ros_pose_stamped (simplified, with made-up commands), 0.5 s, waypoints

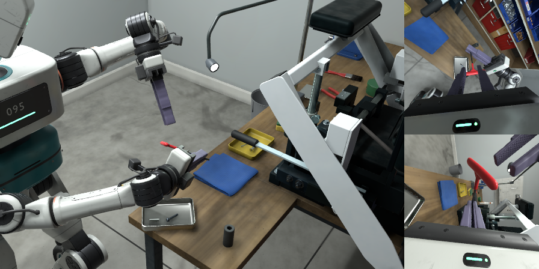R 509 294 914, -14 96 -26, 24 29 93, 4. L 416 270 1004, 54 -18 -82, 64 -54 54, 35. Camera 1056 -463 1632, -48 67 -57, 80 60 4
right_pose: {position: {x: 0.5091, y: 0.2942, z: 0.9143}, orientation: {x: -0.055, y: -0.792, z: -0.594, w: 0.129}}
right_gripper: {position: 0.0036}
left_pose: {position: {x: 0.4162, y: 0.2699, z: 1.0044}, orientation: {x: 0.852, y: 0.430, z: 0.208, w: 0.213}}
left_gripper: {position: 0.0347}

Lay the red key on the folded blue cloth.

right_pose: {position: {x: 0.5090, y: 0.2942, z: 0.9150}, orientation: {x: -0.055, y: -0.792, z: -0.593, w: 0.131}}
right_gripper: {position: 0.0000}
left_pose: {position: {x: 0.4535, y: 0.2572, z: 0.9495}, orientation: {x: 0.855, y: 0.428, z: 0.209, w: 0.206}}
